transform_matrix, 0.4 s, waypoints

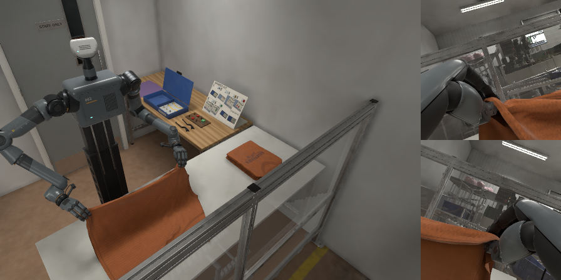R 485 -323 1045, 68 35 -64, 69 -1 72, 0, tips 18 47 120, 24 58 125, 6 55 124, -13 51 121. L 491 249 1046, 66 -43 -62, -68 0 -73, 0, tips 16 -44 121, 24 -56 126, 6 -53 125, -13 -48 121. Base. Camera 1533 -473 2195, -58 54 -60, 67 74 2
right matrix: -0.243 0.691 0.681 0.485 0.938 -0.012 0.347 -0.323 0.248 0.723 -0.645 1.045; gripper: 0.000; thumb: 0.018 0.047 0.120; index: 0.024 0.058 0.125; middle: 0.006 0.055 0.124; ring: -0.013 0.051 0.121
left matrix: -0.314 -0.683 0.659 0.491 -0.903 0.000 -0.430 0.249 0.294 -0.730 -0.617 1.046; gripper: 0.000; thumb: 0.016 -0.044 0.121; index: 0.024 -0.056 0.126; middle: 0.006 -0.053 0.125; ring: -0.013 -0.048 0.121
base: 0.000 0.000 0.000

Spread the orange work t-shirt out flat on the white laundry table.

right matrix: -0.237 0.706 0.668 0.447 0.938 -0.014 0.347 -0.323 0.254 0.708 -0.659 1.021; thumb: 0.021 0.068 0.108; index: 0.023 0.037 0.116; middle: 0.006 0.046 0.119
left matrix: -0.308 -0.699 0.646 0.453 -0.903 0.000 -0.430 0.250 0.300 -0.715 -0.631 1.022; thumb: 0.021 -0.069 0.108; index: 0.022 -0.033 0.115; middle: 0.006 -0.043 0.120; ring: -0.013 -0.047 0.121
base: -0.001 0.000 0.000
